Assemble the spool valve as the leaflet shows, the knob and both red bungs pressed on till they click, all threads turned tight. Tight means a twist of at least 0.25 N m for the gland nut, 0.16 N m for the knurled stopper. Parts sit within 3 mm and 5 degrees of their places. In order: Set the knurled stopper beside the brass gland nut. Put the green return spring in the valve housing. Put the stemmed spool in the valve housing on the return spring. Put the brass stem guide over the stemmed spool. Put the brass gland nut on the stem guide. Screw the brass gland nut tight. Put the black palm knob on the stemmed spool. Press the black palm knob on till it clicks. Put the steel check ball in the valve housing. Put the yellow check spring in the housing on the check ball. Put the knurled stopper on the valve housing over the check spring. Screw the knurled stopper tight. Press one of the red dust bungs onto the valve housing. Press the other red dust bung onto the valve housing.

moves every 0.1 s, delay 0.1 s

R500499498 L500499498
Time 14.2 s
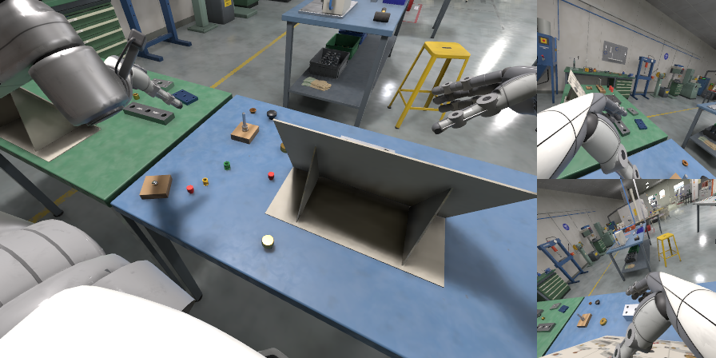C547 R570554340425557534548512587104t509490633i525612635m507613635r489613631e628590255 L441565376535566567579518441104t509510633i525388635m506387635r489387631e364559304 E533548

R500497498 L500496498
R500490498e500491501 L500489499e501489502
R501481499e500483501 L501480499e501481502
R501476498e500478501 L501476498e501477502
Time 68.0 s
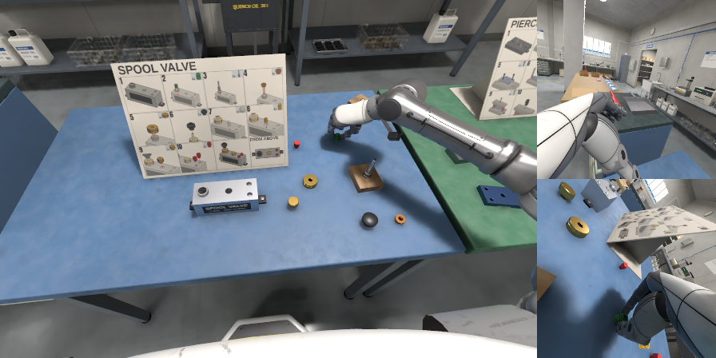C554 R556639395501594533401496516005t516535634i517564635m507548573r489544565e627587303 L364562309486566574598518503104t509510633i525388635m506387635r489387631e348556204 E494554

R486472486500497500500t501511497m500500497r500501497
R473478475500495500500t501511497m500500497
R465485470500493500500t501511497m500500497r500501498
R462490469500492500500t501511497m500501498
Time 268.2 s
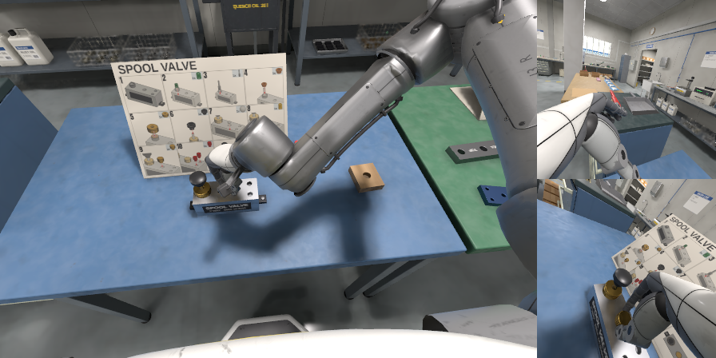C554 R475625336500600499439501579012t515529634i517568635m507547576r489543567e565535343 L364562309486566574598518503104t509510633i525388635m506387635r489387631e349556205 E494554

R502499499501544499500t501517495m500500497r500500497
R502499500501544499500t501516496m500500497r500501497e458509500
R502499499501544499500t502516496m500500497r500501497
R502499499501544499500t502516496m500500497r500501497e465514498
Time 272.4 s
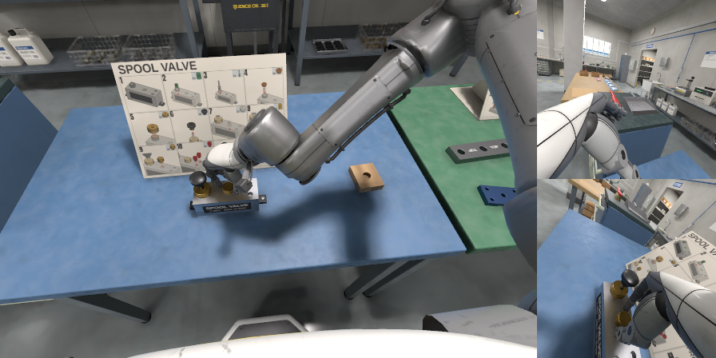C554 R475625336500600500411500545018t515527635i516574635m507548576r489544569e573530342 L364562309486566574598517503104t509510633i525388635m506387635r489387631e349556205 E494554

Rt500501500i500495500
Rt500501500
Ri500495500r500500501
R501499499500501500500i500495500
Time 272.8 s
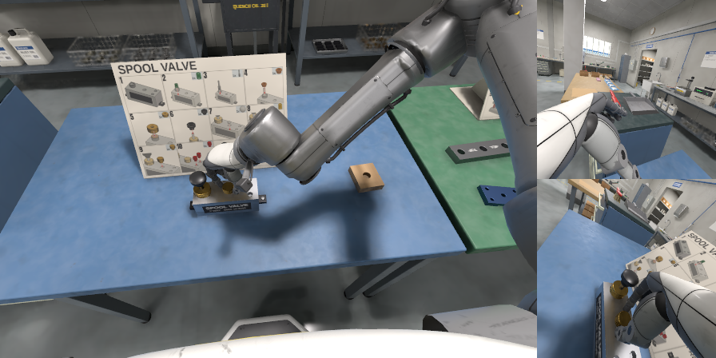C554 R475625336500600500411500545015t515527635i517570636m507547580r490543571e573530342 L364562309486566574598518503104t509510633i525388635m506387635r489387631e349556205 E494554

Rt500504499i500497499
Rt501511498i501492498m500500498r500500498
R501500499500501500500t501516496i502487496m500500496r500500497
R501499499500505500500t501518495i502485495r500500497
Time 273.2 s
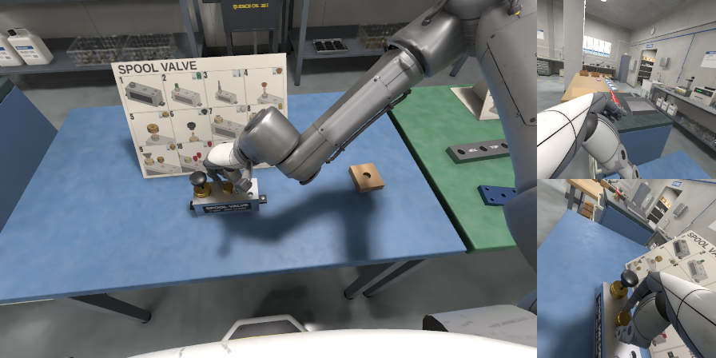C554 R475625336500600500411500546013t515529634i517568636m507547579r490543570e573530342 L364562309486566574598518503104t509510633i525388635m506387635r489387631e349556205 E494554

R501499499500522500500t502518495i503484495m500500497r500500497
R501500500500541500500t501518496m500500497r500500497e478517505
R501499500500551500500t501517496m500500497r500500497e463515505
R501499500501554500500t501517496m500500497r500500497
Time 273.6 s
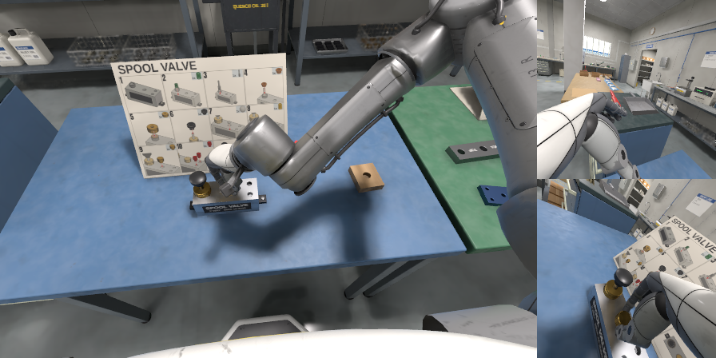C554 R475625336500600499439501579012t515529634i518568636m507547575r490543566e565535344 L364562309486566574598518503104t509510633i525388635m506387635r489387631e348556205 E494554

R501500499501554499500t501518495m500500497r500501497e450513502
R502500499501554499500t502518495i501485495m500500497r500501497
R502500499501555499500t502518495m500500497r500501497e455517497
R502499499501551498500t502518495m500500497
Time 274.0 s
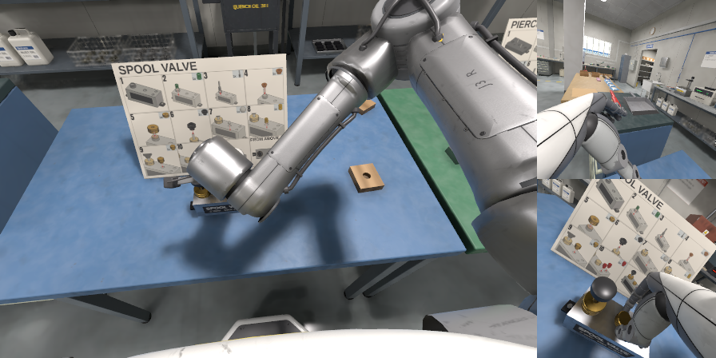C554 R476625337498600499516501599012t515529634i517568635m507547571r490544563e546543344 L364563310486566574598517503104t509510633i525388635m506387635r489387631e349556205 E494554

R502499498501531498500t502518495m500501498r500501498
R502499498500511499500t502518495m500501498r499502499
Rt502517495m500501499
Rt502517495
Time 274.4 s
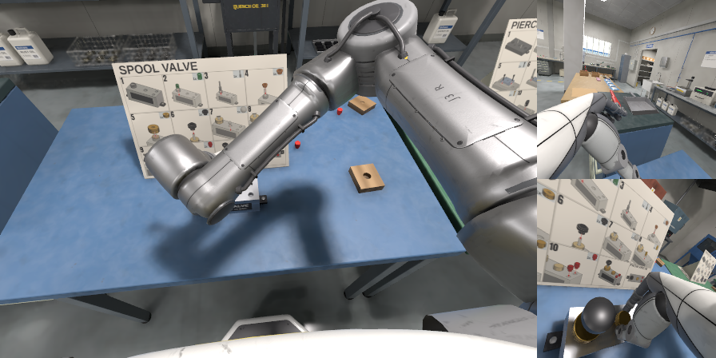C554 R476625336499600500552500585012t515529634i517568635m507548568r489546560e541546343 L364563309486566574598518503104t509510633i525388635m506387635r489387631e349556205 E494554

Rt502517495
R500499499t501517496
R499499500t501517496
Rt501517496
